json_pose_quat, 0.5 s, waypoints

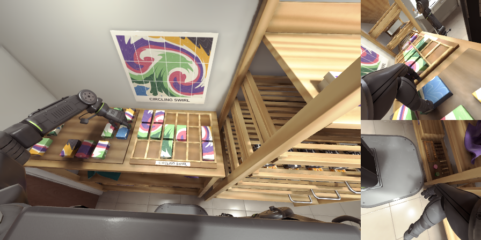R 82 -216 513, -49 -34 -80, 66 46 -60, 81, tips 13 -10 103, 18 89 104, 3 90 105, -11 90 102, -24 88 86. L 488 319 920, 0 -1 -100, 3 100 -1, 34, tips 12 -7 104, 12 -71 105, 5 -36 62, -9 -34 55, -18 -33 49. Base. Camera 126 5 1487, 60 3 -80, 5 -100 0
{"right": {"position": [0.082, -0.216, 0.513], "rotation": [0.146, -0.439, -0.841, 0.281], "gripper": 0.081, "thumb": [0.013, -0.010, 0.103], "index": [0.018, 0.089, 0.104], "middle": [0.003, 0.090, 0.105], "ring": [-0.011, 0.090, 0.102], "little": [-0.024, 0.088, 0.086]}, "left": {"position": [0.488, 0.319, 0.920], "rotation": [0.001, 0.015, 1.000, -0.003], "gripper": 0.034, "thumb": [0.012, -0.007, 0.104], "index": [0.012, -0.071, 0.105], "middle": [0.005, -0.036, 0.062], "ring": [-0.009, -0.034, 0.055], "little": [-0.018, -0.033, 0.049]}, "base": [0.000, 0.000, 0.000]}

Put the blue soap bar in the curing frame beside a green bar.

{"left": {"position": [0.488, 0.323, 0.912], "rotation": [-0.002, 0.014, 1.000, 0.000], "gripper": 0.038, "thumb": [0.012, -0.003, 0.104], "index": [0.012, -0.076, 0.105], "little": [-0.017, -0.033, 0.050]}}
